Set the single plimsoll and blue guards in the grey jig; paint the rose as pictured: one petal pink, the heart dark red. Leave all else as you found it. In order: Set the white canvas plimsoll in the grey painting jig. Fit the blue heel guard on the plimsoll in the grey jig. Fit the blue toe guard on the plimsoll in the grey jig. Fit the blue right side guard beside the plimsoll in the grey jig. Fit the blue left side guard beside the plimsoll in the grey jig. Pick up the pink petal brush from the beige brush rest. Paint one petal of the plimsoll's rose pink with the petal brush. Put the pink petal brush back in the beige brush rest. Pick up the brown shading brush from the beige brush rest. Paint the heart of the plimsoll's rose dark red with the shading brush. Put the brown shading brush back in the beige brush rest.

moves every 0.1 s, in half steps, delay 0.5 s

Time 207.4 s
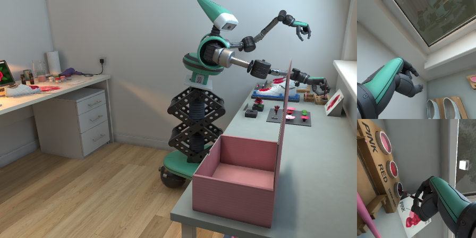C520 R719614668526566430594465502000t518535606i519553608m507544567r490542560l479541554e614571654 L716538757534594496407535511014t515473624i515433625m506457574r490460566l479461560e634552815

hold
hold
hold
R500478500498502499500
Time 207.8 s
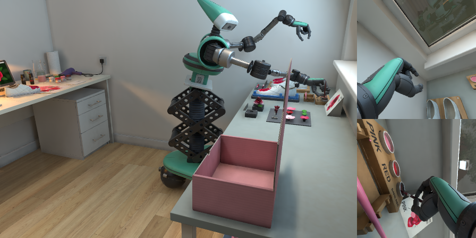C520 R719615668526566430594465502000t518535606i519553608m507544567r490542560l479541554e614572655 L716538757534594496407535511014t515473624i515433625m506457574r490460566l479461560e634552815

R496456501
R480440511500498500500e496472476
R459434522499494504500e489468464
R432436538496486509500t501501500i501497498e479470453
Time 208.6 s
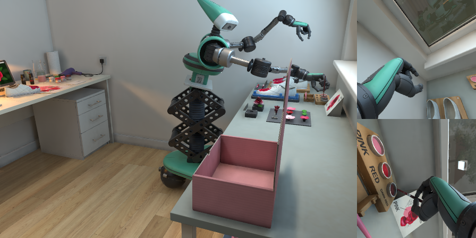C520 R717606669527566429594465502000t518535606i519553608m507544567r490542560l479541554e614569652 L716538757534594496407535511014t515473624i515433625m506457574r490460566l479461560e634552815

R416476569479450525500t500505498l500501498e479472472
R417484571475448522500m500501498r500501498
R415490573474450520500t501506498i501493496
R407498577475452518500
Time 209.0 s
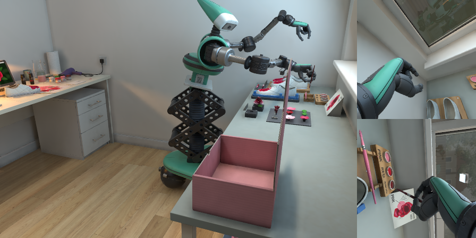C520 R699595680533564431594475522000t518535606i519552608m507544566r490542559l479541554e608563642 L716538757534594496407535511014t515473624i515433625m506457574r490460566l479461560e634552815

R401504577476456514500
R397516576479462511500e515492514
R399524570483470508500e522498525
R412532558488480505500e525508529
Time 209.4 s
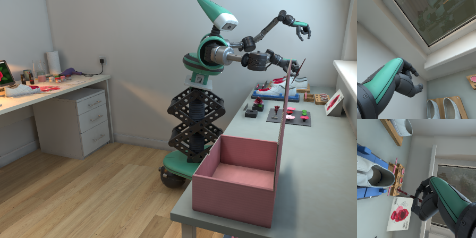C520 R682590695548559435582496557000t518535606i520552608m507545563r490543557l478542551e603557635 L716538757534594496407535511014t515473624i515433625m506457574r490460566l479461560e634552815

R429536543493488504500
R452536525
R474532512499498502500t501505498i499494496
R491520504t501503499i498496498
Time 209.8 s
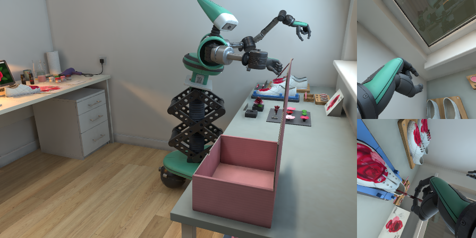C520 R662592711561554442561514578000t518535607i522552608m507545563r490543556l478542551e604556636 L716538757534594496407535511014t515473624i515433625m506457574r490460566l479461560e634552815

Ri498497498m500499502r500499501l501499501
Rm500499503r500499502l501499502
Rm500499503r500499503
R501500498m500500502l500500502
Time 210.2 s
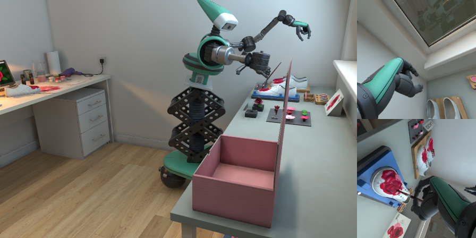C520 R649599719565553445555519582000t518535607i522552608m507545563r490543556l478542551e608558641 L716538757534594496407535511014t515473624i515433625m506457574r490460566l479461560e634552815

R507504487500498500500
R514510479
R516512477
R517512482
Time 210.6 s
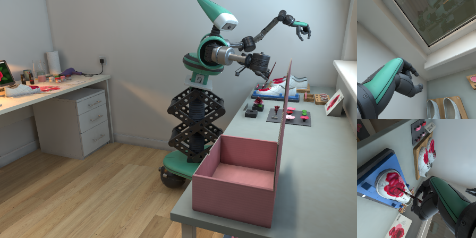C520 R648601719565553445554519582000t518535607i519552608m507544565r490542558l479541552e609560642 L716538757534594496407535511014t515473624i515433625m506457574r490460566l479461560e634552815

R514512487
R510510492
R508508502
R508504510
